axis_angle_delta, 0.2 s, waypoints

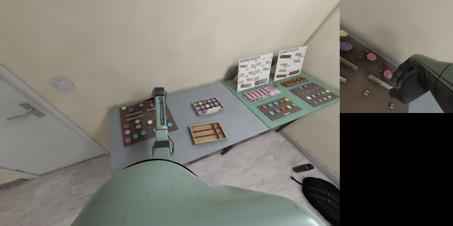R 748 -134 926, -1 0 -100, 100 -7 -1, 15, tips 20 39 148, 31 73 150, 8 73 150, -13 48 79. Base. Head -20 52. Camera 101 -25 1635, 58 -21 -79, -34 -94 0

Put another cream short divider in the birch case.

position: 1.2 1.0 -1.1; rotation: 0.07 -0.14 0.99 3.7; gripper: 1.6; thumb: 0.0 0.0 0.0; ring: 0.0 0.0 0.0
base: 0.0 0.0 -0.1
head: 0.1 0.0
